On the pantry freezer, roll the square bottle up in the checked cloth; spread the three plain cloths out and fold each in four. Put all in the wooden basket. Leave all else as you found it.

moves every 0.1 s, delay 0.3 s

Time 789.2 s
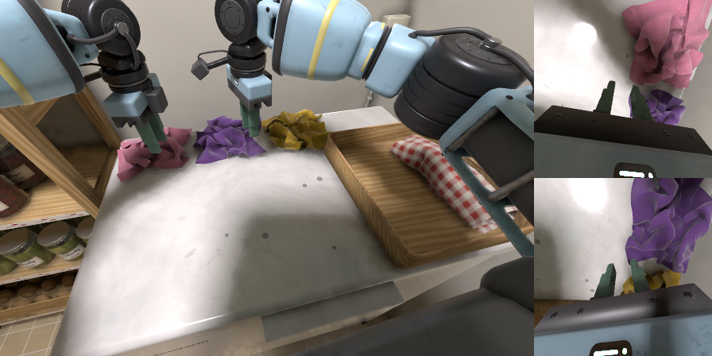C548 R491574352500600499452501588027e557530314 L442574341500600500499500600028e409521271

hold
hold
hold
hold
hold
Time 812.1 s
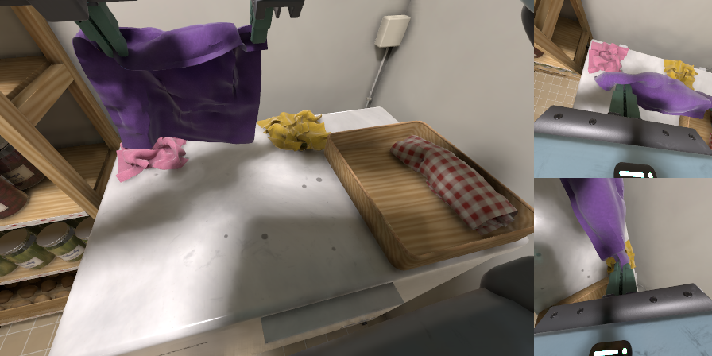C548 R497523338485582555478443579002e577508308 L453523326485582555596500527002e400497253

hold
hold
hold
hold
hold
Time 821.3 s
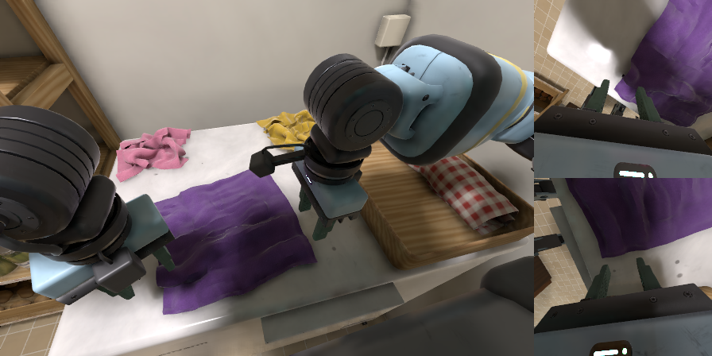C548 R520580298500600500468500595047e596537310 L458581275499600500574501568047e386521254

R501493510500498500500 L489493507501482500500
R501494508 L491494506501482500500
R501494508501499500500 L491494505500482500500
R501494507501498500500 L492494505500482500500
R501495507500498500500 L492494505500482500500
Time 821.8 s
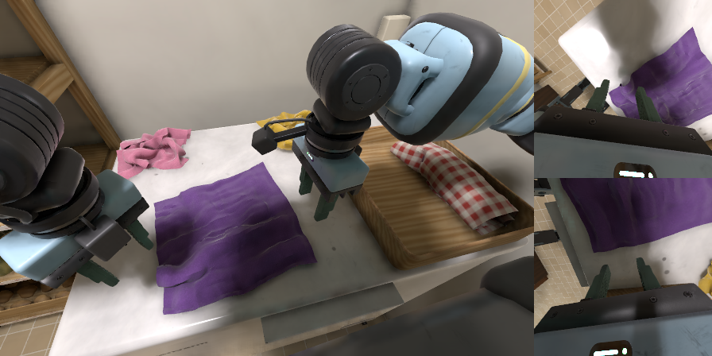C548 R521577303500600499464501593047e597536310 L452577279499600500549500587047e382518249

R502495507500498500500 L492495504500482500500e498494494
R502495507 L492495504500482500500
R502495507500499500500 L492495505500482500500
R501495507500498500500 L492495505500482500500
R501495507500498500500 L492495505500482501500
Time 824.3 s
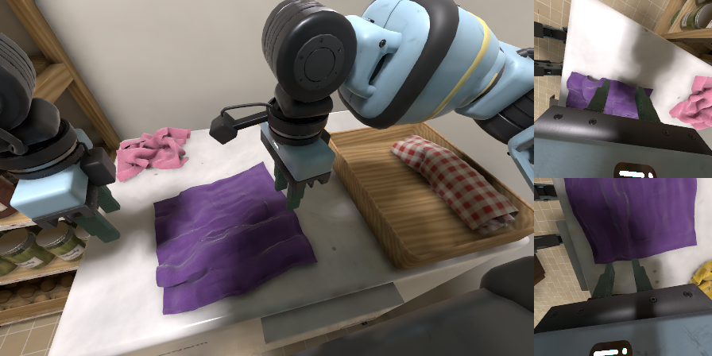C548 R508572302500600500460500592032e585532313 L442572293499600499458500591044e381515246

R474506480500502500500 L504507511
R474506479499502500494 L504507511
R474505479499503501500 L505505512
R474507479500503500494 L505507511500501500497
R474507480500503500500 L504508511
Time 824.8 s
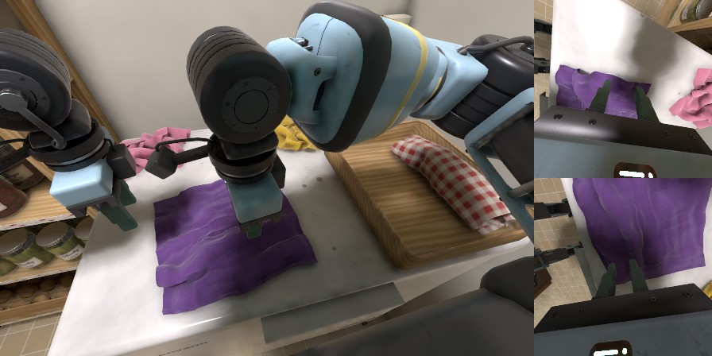C548 R494574291501600500464500593018e568531315 L445575299499600500458500591041e385516251

R474508480500503500488 L504508511
R475510480500503500500 L505510511500501499500
R477512480500504501500 L504512511
R479517483500503501500e476504494 L503517511e507506509
R482522485500502500500 L503521511e506507508
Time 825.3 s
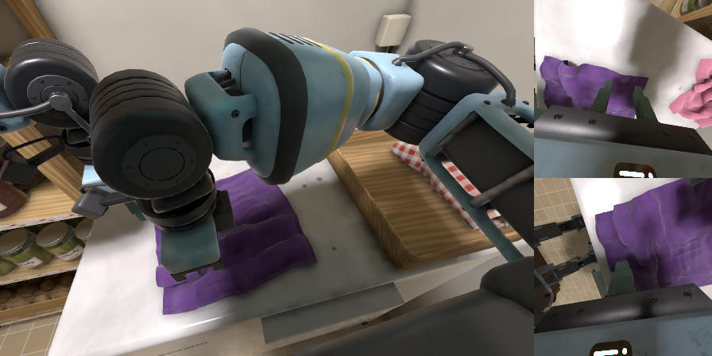C548 R479579279501600500469500595000e550531314 L447579305499600500459500591038e389518256

R486524488 L502522509
R490524491 L502521506
R494519495 L501517504
R497514498 L501512502
R499507500 L500506500
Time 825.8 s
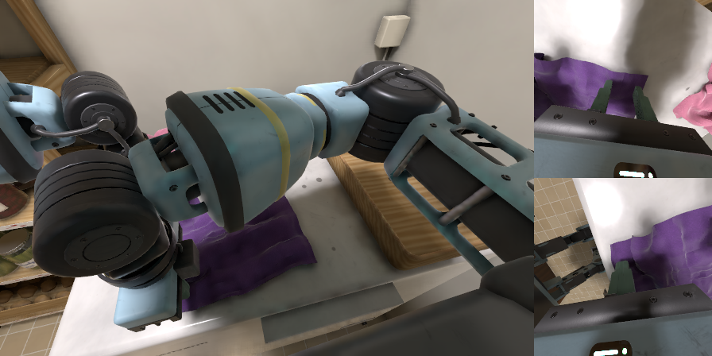C548 R470590271501600500473500596000e537535310 L449590311500600500460500592038e392523260

hold
L500500500
R501500500
hold
R500501500 L500501500
R500502500 L500502500500501500500
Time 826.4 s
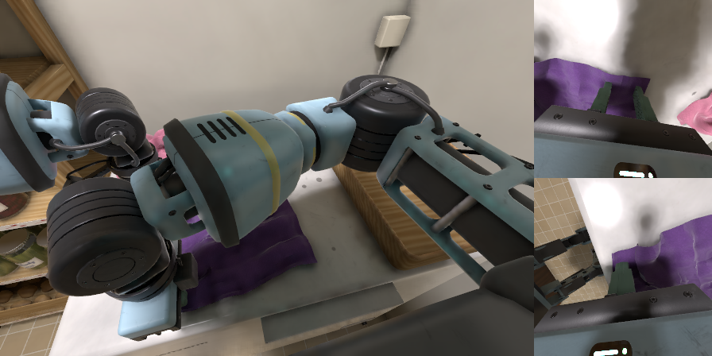C548 R468595270500600500473500596000e535539310 L449595311500600500460500592038e392526262

R500502500 L500502500
R500502500 L500502500
R500502500 L500502500
R500502500 L500503500
R500502500 L500503500
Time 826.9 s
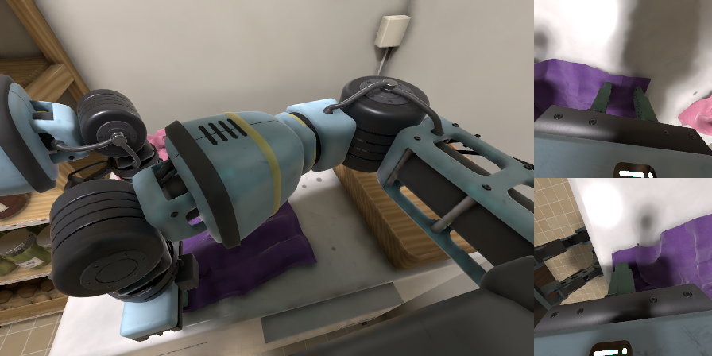C548 R469596270500600500473500596000e535540310 L449595311500600500461500592038e392526262

R500502500 L500502500
R500502500 L500502503500501500497
R500502500 L500503506500502500500
L500502508500503500500
L500502509500503500500
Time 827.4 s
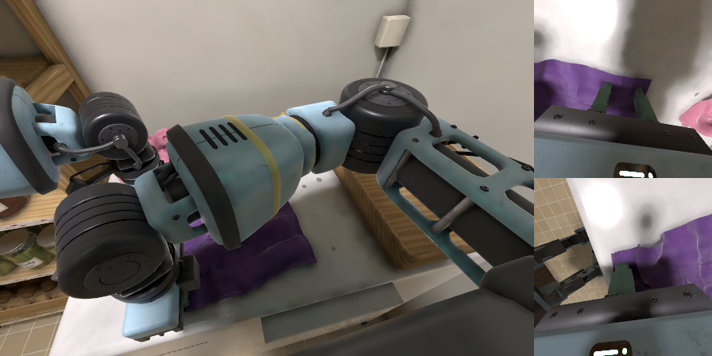C548 R469597270500600500473500596000e535540310 L449596312500600500461500592038e392527262

L501502509500503500500
L501502509500503500500
L501502508500503500500
L501502508500502500500
L501502509500503500500
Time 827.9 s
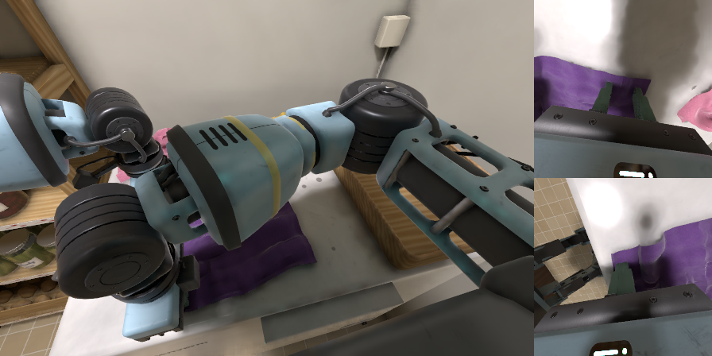C548 R469597270500600500473500596000e535540310 L449596315500600500465500594035e394528264

L501502509500503500500
L502502508500503500500
L502502509500503500500
L502502509500503500500
L502502509500503500500
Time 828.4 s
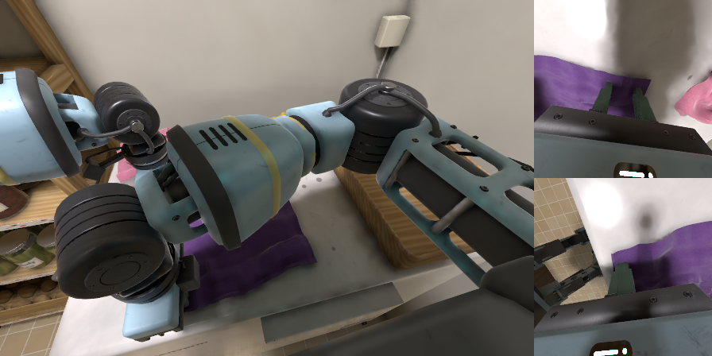C548 R469597270500600500473500596000e535540310 L450596320500600500470500596035e397529266

L502502509500502500500
L502502508500502500500
L501502506
hold
hold
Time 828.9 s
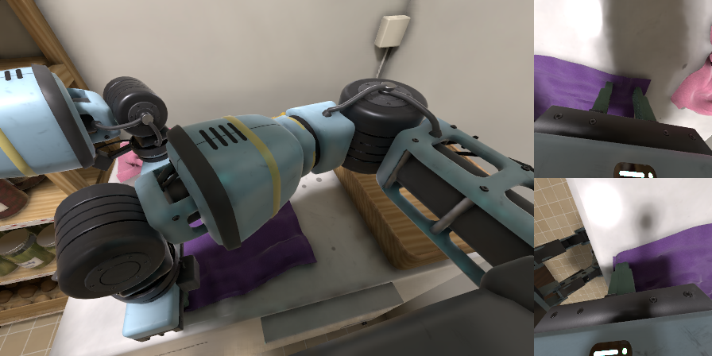C548 R468597270500600501473500596000e535540310 L451596324500600500475500597035e400529268

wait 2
L497502500
L494502500
L492502500
L492502499
L493502499
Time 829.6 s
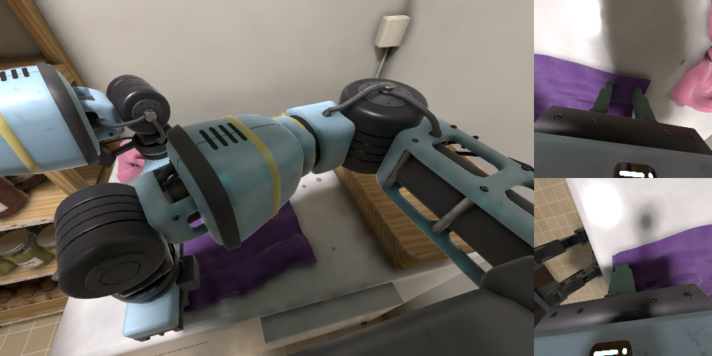C548 R468597270500600501473499596000e535540310 L451596325500600500477500597035e401530269

L493502499
hold
L497502501
hold
L498502501
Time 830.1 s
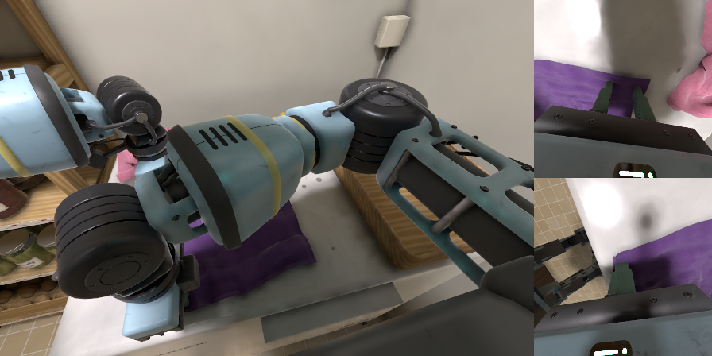C548 R468597270500600501473499596000e535540310 L448596324500600500477500597035e399530267

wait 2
R500494500499500500510 L498494501500499500503
R501486500499500500517 L498486501500498500505
R504478503 L499479498501498500500
R509475507499500500508 L498477494501498500500
R515478513 L496480490
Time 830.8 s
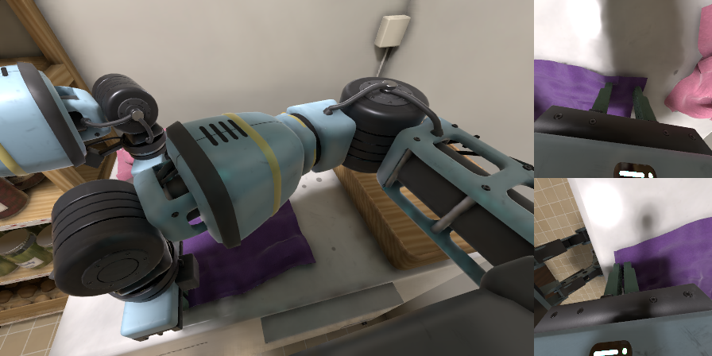C548 R469595270500600500473500596013e535540310 L447594324500600500476500597040e398529267

R520484518500499500505 L495486487499500500503
R523488521 L495490485
R524489522500500500506 L494491485
R524490522 L495492485
R524491521500500500506e531494504 L495492485
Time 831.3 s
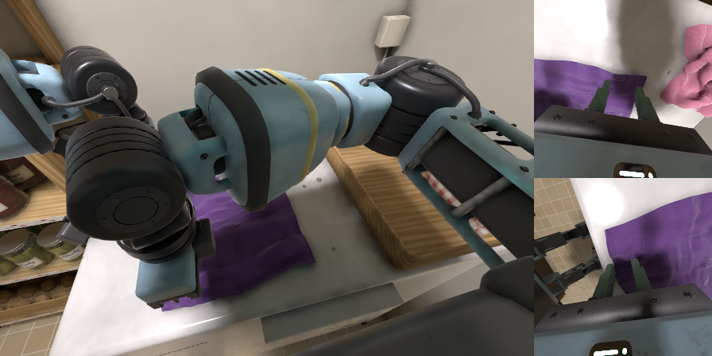C548 R475585275500600499473501596030e543535312 L446585320500600500474500597043e395524263

R525492522 L495493485
R525492522500500500504 L496493485500500500503
R525494522 L497494486e494491491
R525495523 L497494486e494492491
R525496523 L498494487e493498492
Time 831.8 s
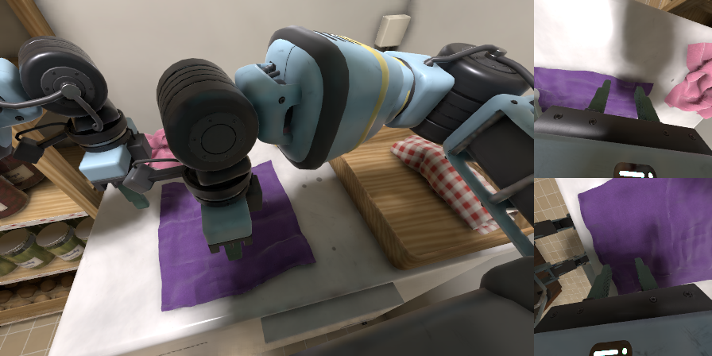C548 R489578289499600499473501596046e561532315 L443580311500600500474500597043e389522257

R524497523501500499500 L498495488e494498493
R524498523 L498496488
R524498523 L499496487
R525498523 L499496488
R525498523 L499496489
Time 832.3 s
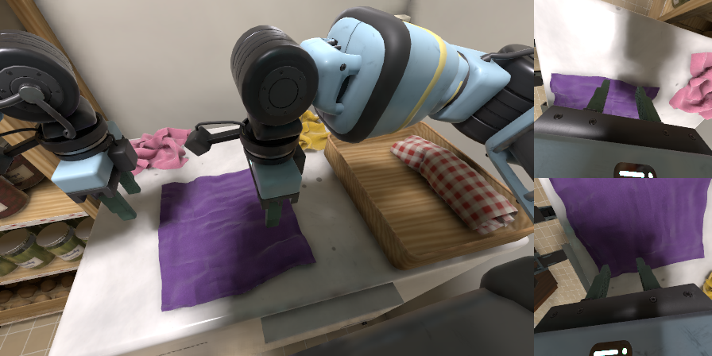C548 R503576301500600499473501596046e577533315 L442577304500600501474499597046e385519253

R522498521 L500498490
R519499519 L500498492
R515500515 L500499494
R511500511 L501500496
R506500505 L501500497
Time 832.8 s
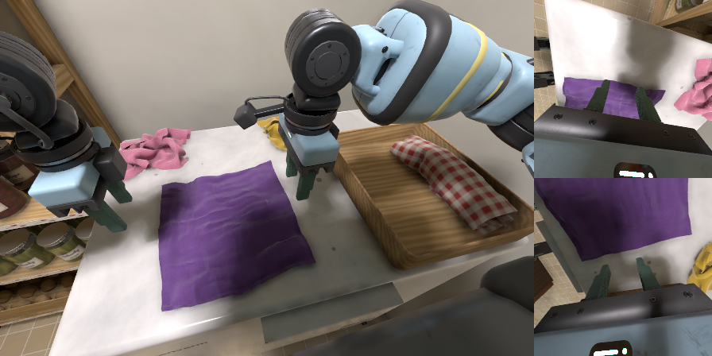C548 R515575314500600499473501596046e591535312 L441575298500600500474500597046e382518249

hold
R500500500
hold
hold
R496504499 L504504502500499500500
R491508499e495499502 L509508503
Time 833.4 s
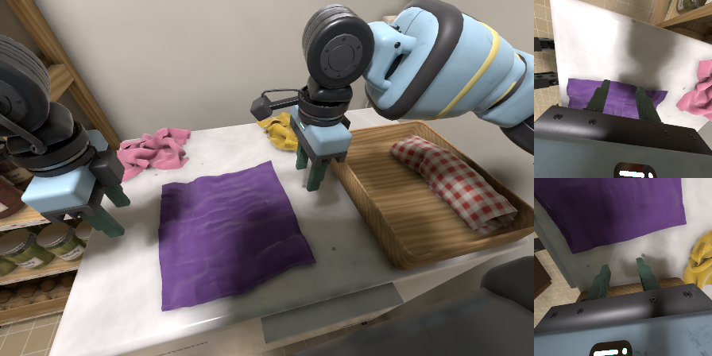C548 R519575318500600499473501596046e595535311 L442575296500600500474500597046e382518248

R487512499 L514512503
R485514499501499500500 L516514504500499500500
R485516498 L517517504
R485516498 L517517504500498500500
R486519498500499501500 L514519504
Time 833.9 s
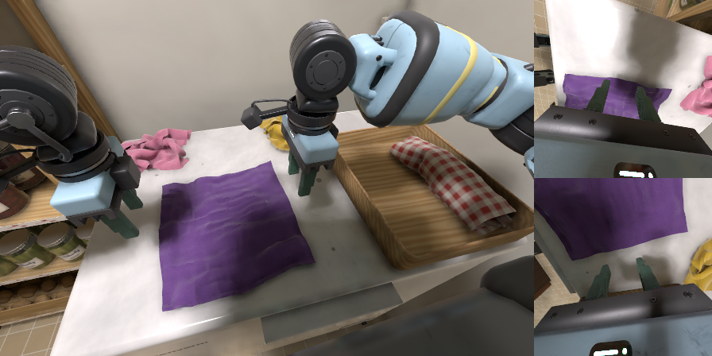C548 R515579317500600499472501596046e593536312 L446579297500600500473500596046e384519251

R489521498 L511520504500499500500
R492520498 L508520502
R495518498 L506519501
R497514499 L503515500e504504504
R498511500e498503501 L502510500
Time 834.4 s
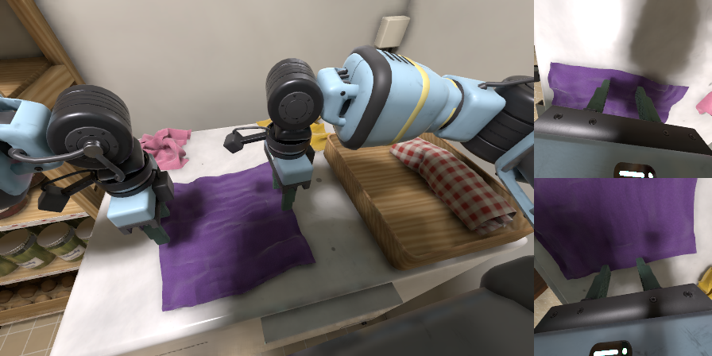C548 R508590316500600500471500596046e586541314 L454590300500600500470500596046e389523258

R500506500 L501505500
hold
hold
hold
R500501500
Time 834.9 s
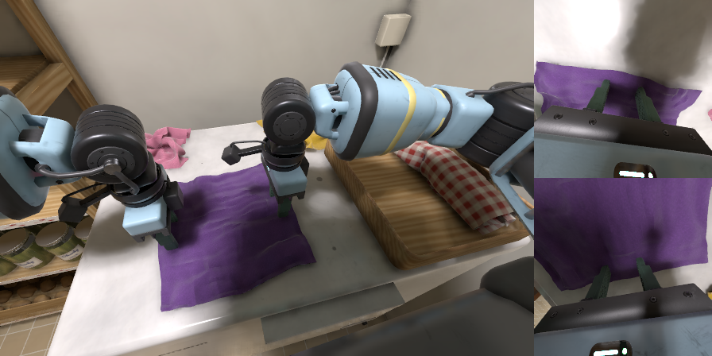C548 R507594315499600500471500596046e585543314 L455594299500600500470500595046e391525260

R500503500 L500502500
R500504500 L500504500
R500504500 L500504500
R500504500 L500504500
R500504500 L500504500
R500505500
hold
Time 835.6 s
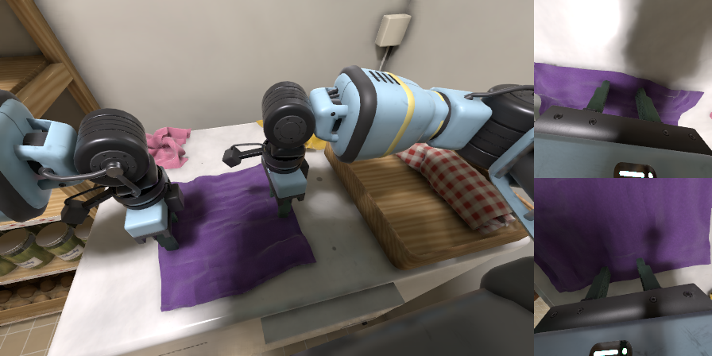C548 R507595315499600500471500596046e585544314 L455596299500600500470500595046e391526260

R500505500500500500495 L500504500500500500496
R500504500
hold
hold
R500504501500500500496 L499504500500500500495
hold
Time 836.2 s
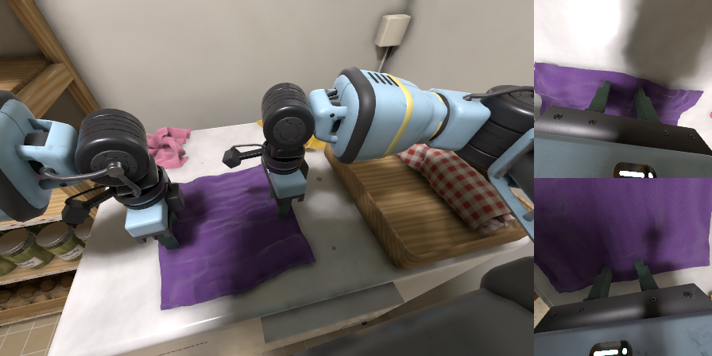C547 R507596316499600500471500596041e585544314 L455596300500600500470500595042e391526261

hold
hold
R500504500500500500495 L500504501500500500496
hold
hold
hold
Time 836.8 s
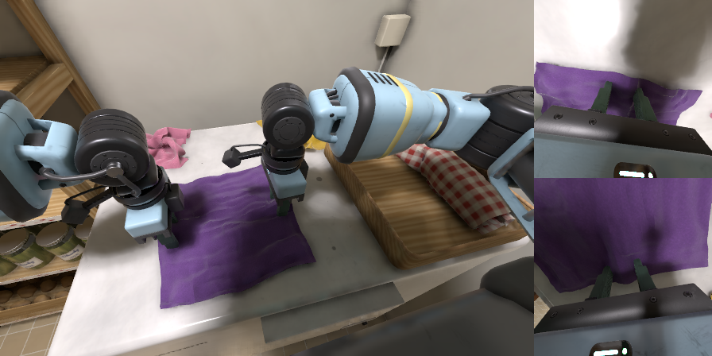C547 R507596316500600500471500596038e585544314 L455596300500600500470500595037e391526261

R500505501500500500496 L499503500500500500495
hold
R500504501 L499504501
hold
R500504500500500500495 L500504500500500500496
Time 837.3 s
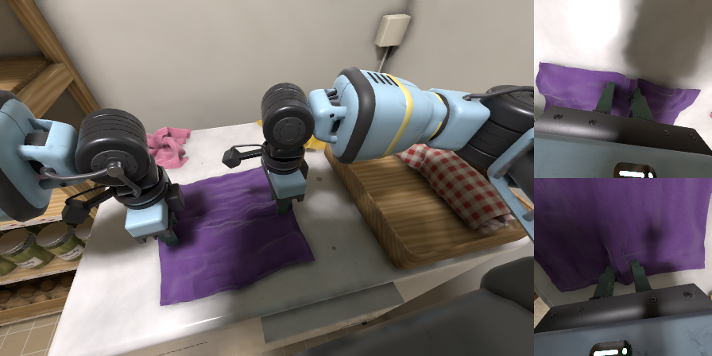C547 R507596316500600500471500596029e585544314 L455596300500600500470500595029e391526261

hold
hold
hold
R500505501500500500496 L499504501500500500495
hold
R500504501
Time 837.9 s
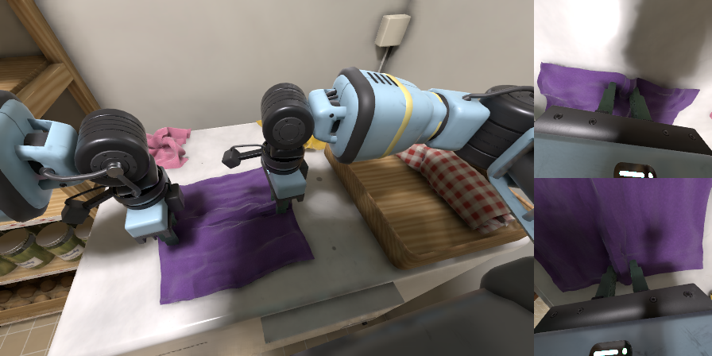C547 R507596315500600500471500596024e585544314 L455596300500600500470500595025e391526261

hold
R500504501500500500496 L500504500500500500496
hold
hold
hold
R500504500500500500495 L499504500500500500496
